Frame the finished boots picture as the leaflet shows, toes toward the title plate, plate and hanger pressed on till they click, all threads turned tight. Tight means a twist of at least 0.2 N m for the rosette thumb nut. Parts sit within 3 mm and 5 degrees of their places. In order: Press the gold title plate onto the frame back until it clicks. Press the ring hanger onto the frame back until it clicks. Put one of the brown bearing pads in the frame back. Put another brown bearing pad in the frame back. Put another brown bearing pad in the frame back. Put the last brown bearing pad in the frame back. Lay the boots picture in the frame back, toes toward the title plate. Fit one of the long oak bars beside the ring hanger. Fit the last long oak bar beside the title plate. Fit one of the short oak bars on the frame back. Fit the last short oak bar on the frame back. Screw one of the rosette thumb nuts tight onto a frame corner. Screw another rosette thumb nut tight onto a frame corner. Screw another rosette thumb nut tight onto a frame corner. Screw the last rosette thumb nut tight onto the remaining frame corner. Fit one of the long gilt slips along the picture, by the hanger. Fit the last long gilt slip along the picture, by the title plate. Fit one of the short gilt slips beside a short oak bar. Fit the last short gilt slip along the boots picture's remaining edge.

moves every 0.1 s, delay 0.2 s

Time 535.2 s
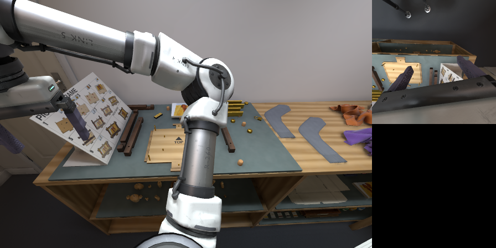C539 R429554300499600500405499470110e510532320

hold
R500497500
R500490500e500491500
R500482500e500482500
R500477499e500477500
R500477500e500478500
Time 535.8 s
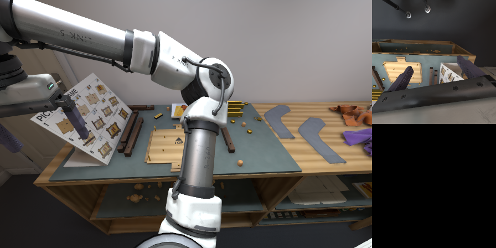C539 R429553300499600500405499470110e510533320

R500481500e500479500
R500489500e501486501
hold
hold
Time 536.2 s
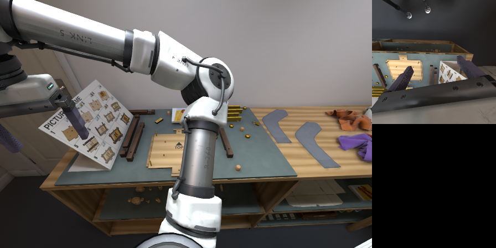C539 R429554300499600500405499470110e510533320

hold
hold
R500500501500501500460
R502505508500508500460
R505512517500518500460
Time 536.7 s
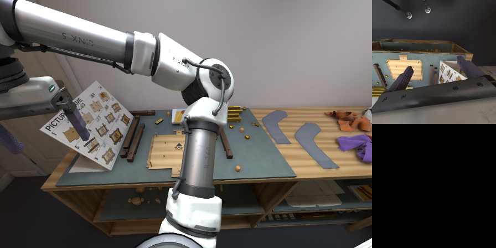C539 R429554300499600500405499470110e510532320

R509519528500529500500
R512524535500537500500
R513527539500541500460e521512500
R513528539501541500460e518513501
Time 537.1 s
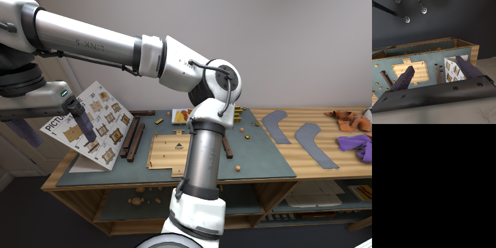C539 R431559306499600500400499493097e515533319

R512528540501541500472e517508498
R512527540501542500500e514513502
R512527539500542500500e512515504
R512528539500541500500
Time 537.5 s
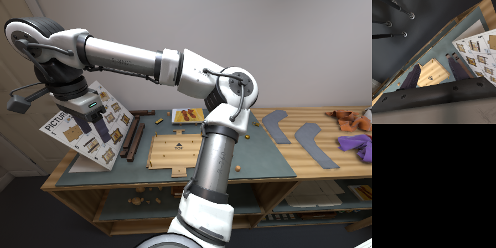C540 R436570323500600500414500551070e523536318

R513528540501541500500e509508500
R512527539501541500500e506516505
R512527539501542500500e504515506
R512527539501542500500
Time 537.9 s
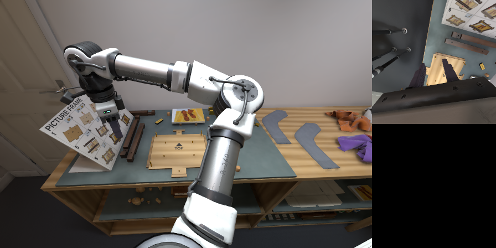C539 R441582340500600500458500591042e528541320

R512527539501541500500
R513528539500541500500
R512528539500542500500
R512527539501542499500
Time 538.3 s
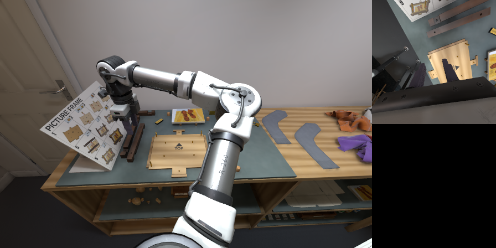C539 R446593356500600500517500599042e529546321

R512527539501541499500
R512527539501541500500
R512528540501541500500
R511527539501542500500
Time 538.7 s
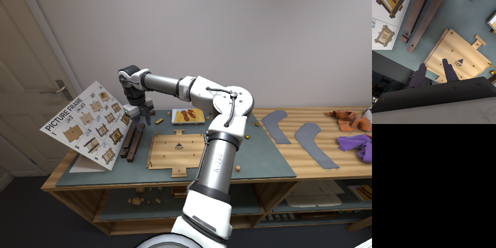C539 R451605373501600499570500571042e527549324

R511527539501542500500
R511527539501541500500
R512528539501541499500
R511526538501540499500
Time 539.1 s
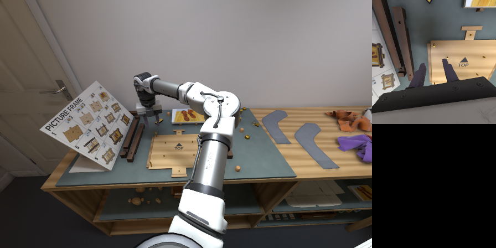C539 R456616389500600499598500518042e522554327

R508522532501533500500
R506516523501524500500
R503508512501513500500
hold
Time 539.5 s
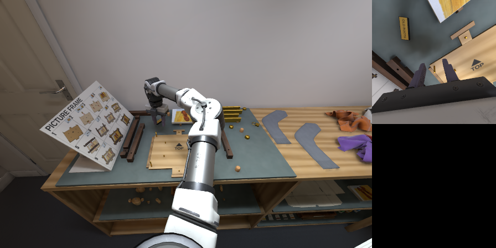C539 R461626403500600499595500468042e514562332

hold
hold
hold
hold
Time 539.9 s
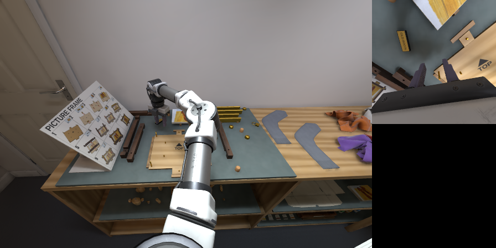C539 R462629408500600500588500453042e512564333

B501501499
B503505497
B505512493
B508519489
B512524485
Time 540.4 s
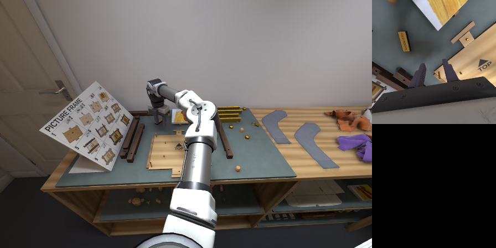C539 R462629408500600500588500453042e512564333

B515529482
B517533479
B518537477
B520540476
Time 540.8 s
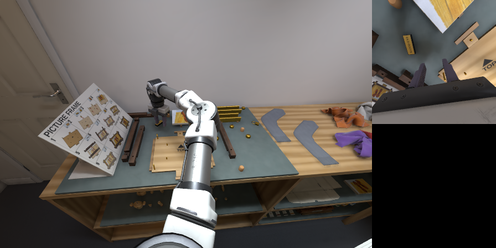C540 R462629408500600500588500453042e513564332

B521542474
B522543473
B521543473
B521542474
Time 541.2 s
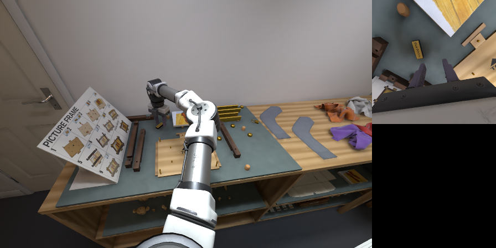C539 R462629408500600500588500453042e513564332

B520540475
B519537477
B516533480
B514529482
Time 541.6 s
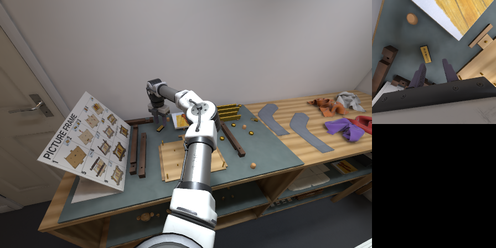C539 R462629408500600500588500453042e513564332

B512524485
B509518488
B506512492
B503506496
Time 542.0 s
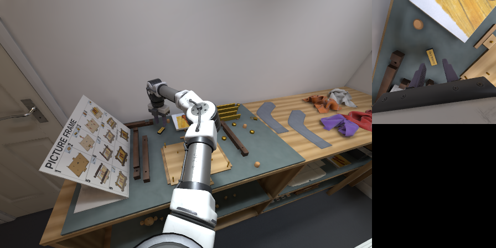C539 R462629408500600500588500453042e513564332

hold
hold
R499505499500498500500
R498510498500497500500
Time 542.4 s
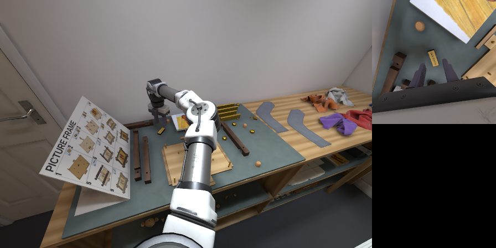C539 R462629408500600500588500453042e512564333

R497517497500495500500
R497519497500494500500
R498517498
R499511499
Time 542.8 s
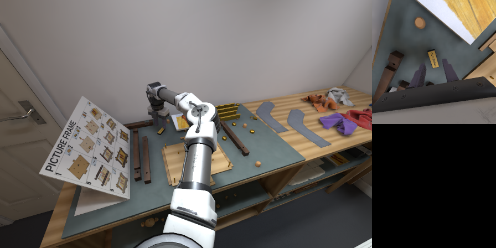C539 R461634407500600500591500458042e512565333

R499505500
hold
hold
hold
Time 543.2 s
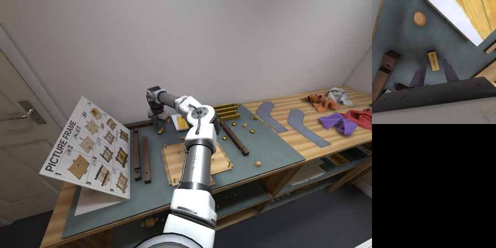C539 R460638406500600500592500460042e512568333

R500501500
R500503500
R500505500
R500506500
R500506500
R500506500
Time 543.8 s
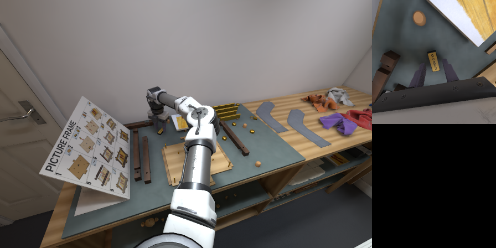C539 R460639406500600500592500460042e512568333

R500506500
R500506500
R500506500
R500505500
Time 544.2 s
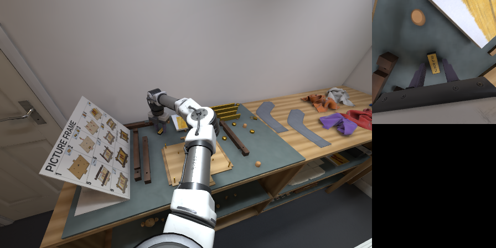C539 R461641406500600500592500460042e512570334

R500504500
R500500500
hold
hold
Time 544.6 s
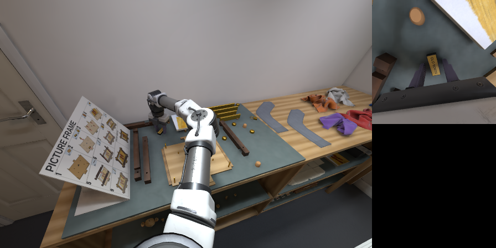C539 R460643407500600500592500460042e512571334

hold
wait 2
R500499501500499500500
R501498501500499500460
R501498501500500500460
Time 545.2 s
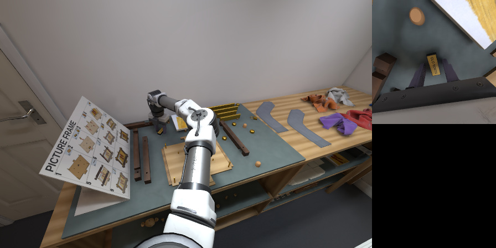C539 R461643406500600500592500460042e512570334

R501499501500500500460
hold
R499500500500500500465
hold
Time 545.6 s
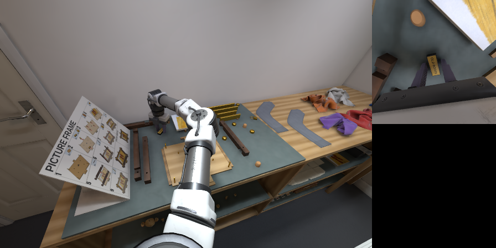C539 R461643407500600500592500461028e512570334

R500500500
hold
hold
hold
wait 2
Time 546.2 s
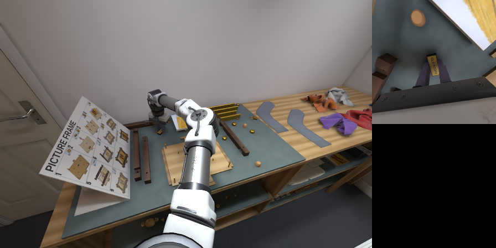C539 R461643407500600500592500461021e512570334

R500492499
R500483498
R502473492
R504469485500497500500
R506472478500486500500
R507480472499472500500
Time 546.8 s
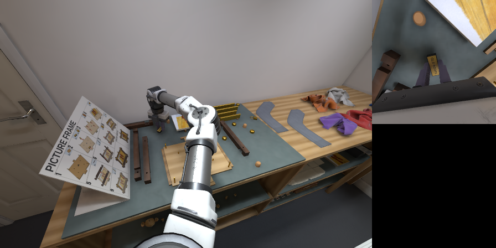C539 R461636405500600500592500461021e514567333

R509488466499463500500
R510492461499460500500
R511496457499459500500
R511498454499458500500
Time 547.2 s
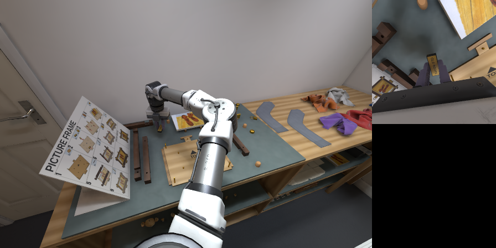C539 R464627394500600501600500494021e525559328

R512500452499458500500
R512500451498458500500
R512499452498459500500
R512499452499459500500
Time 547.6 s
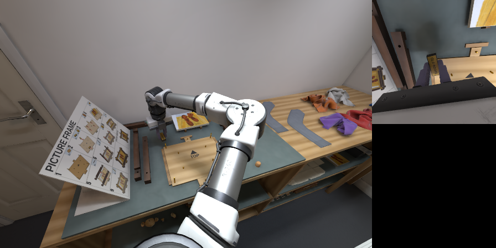C539 R469626375501600501586499551021e539556320

R512499452499458500500
R512500453499458500500
R511500456498458500500
R510501459498459500500
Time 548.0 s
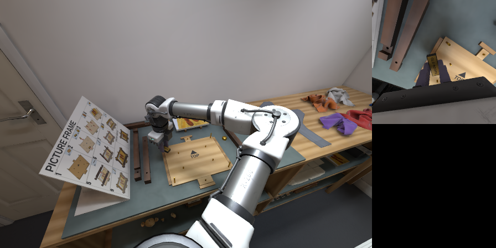C539 R474626355501600501542499591021e551555311

R509501464499463500500
R508502469499470501500
R506503477499482500500
R504505484
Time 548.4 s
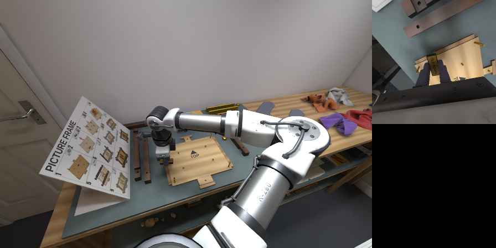C539 R478626338501600501486499599021e560557302

R502504492
hold
hold
hold
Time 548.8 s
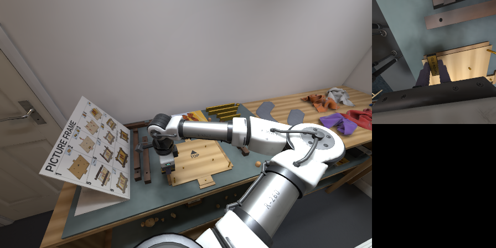C539 R480628331501600500471500596021e563558299

B499498500
B497493500
B494485500
B491477500
R501500500500500501500 B488470500
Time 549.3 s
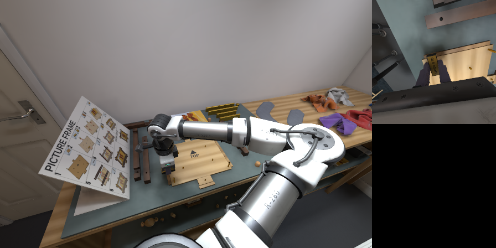C539 R480628331501600500471500596021e564558299

B487464500
B485461500
B485460500
B485461500
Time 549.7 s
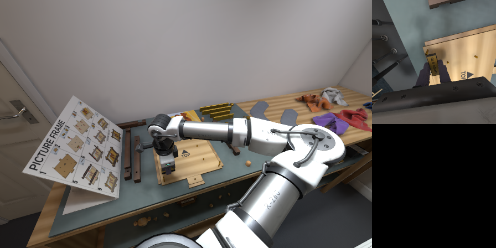C539 R480628331500600500471500596021e564558299

B486463500
B487467500
B489473500
B492480500
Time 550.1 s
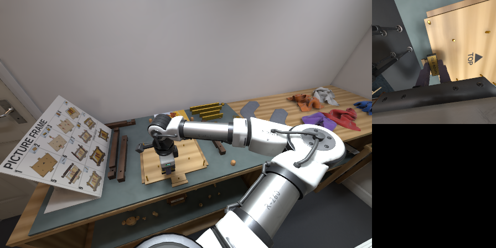C539 R480628331500600500471500596021e564558298

B495488500
R499500500
hold
hold
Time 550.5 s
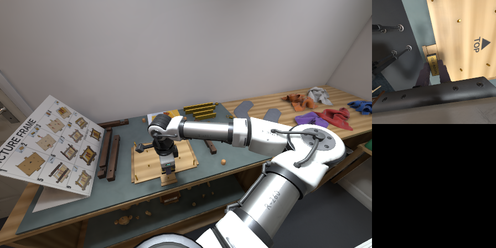C539 R480628331500600500471500596021e563558298

hold
hold
R500516499
R500530498
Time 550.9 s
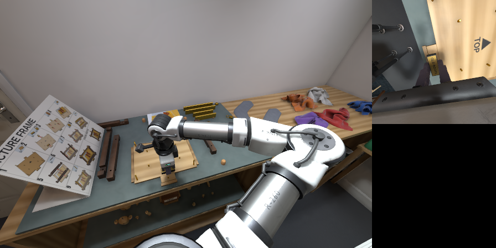C539 R480628331500600500471500596021e564558299

R500525498
R500509500
hold
hold
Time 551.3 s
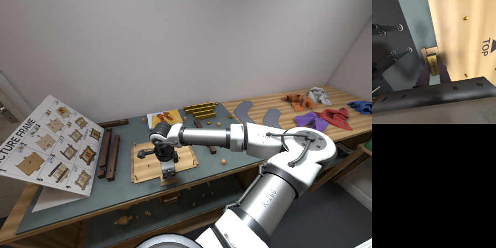C540 R480636330500600500471500596021e564562300

hold
R499500500
R497501499
R496502499
R497503499
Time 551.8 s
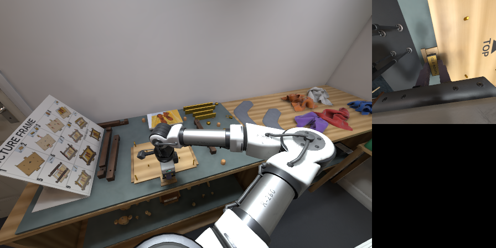C539 R480636331500600500471500596021e563562300

R499504499
R499505499
R500506500
R500506500
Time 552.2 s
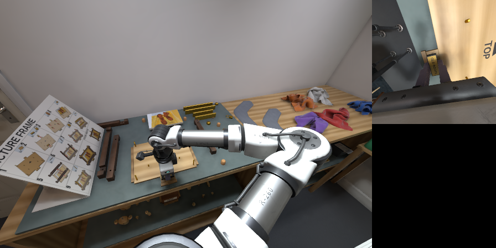C539 R479638330500600500471500596021e563563301

R500505500
R500505500
R499506500
R499505500
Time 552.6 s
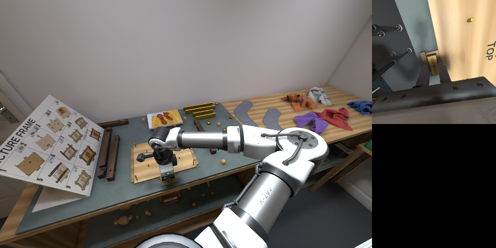C539 R479640330500600500471500596021e562564302

R499507499
R500509499499500501500
R500510499
R499509499
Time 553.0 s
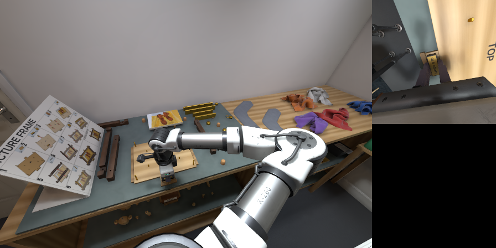C539 R479641331500600501471499596021e562564302

hold
R499501500499500500500
hold
hold
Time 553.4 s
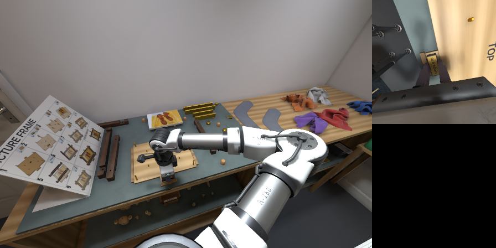C539 R479641331500600501471499596021e563565302

hold
hold
hold
R500500500500500500500
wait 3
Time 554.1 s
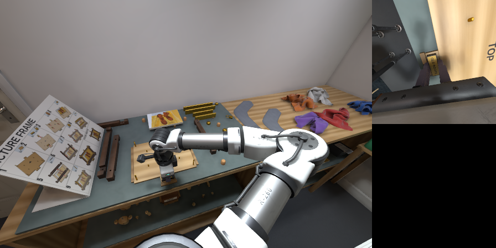C539 R479641330500600501471499596021e563564302

R500500500500500500513
R499501500499500500500
R499501499
R499501499499500500500
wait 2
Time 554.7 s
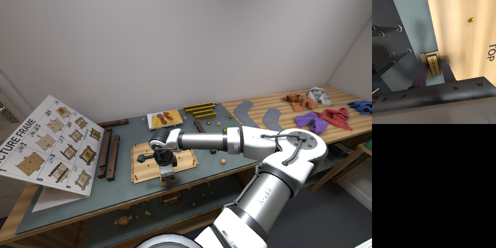C539 R478641330500600501471499596034e563564302

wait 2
R500492501
R502485502500500500510
R508480508500501500500
R515480514500505500500
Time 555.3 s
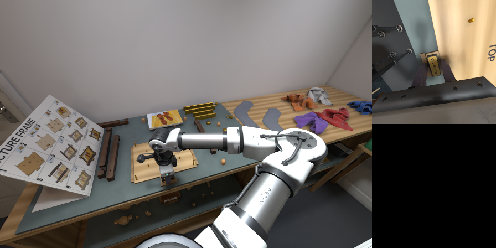C539 R478640330500600500471500596034e563564302

R520484519500518500500
R522490521499531499500
R525495524499538499500
R528497528500540499500
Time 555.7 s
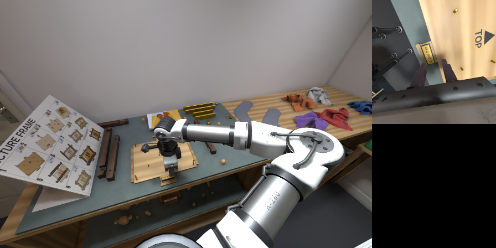C539 R484632335500600500482500598044e565560297

R532498530500540499500
R534499531500539499500
R534499532501539499500
R534499533501539499500
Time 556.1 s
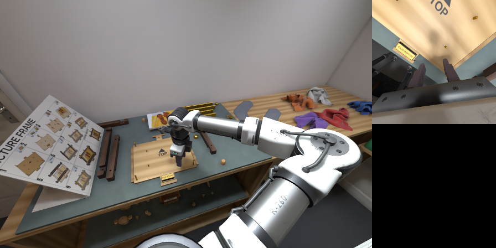C539 R495630346500600499537501593044e567557294

R534499533500539499500
R534499532500539499500
R534499532500539499500
R533499532501539499500
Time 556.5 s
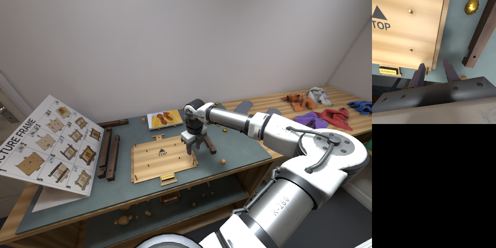C539 R509630360500600499581501558044e567556293

R533500533501539499500
R534499533501539499500
R534499533500539499500
R533499531500538499500
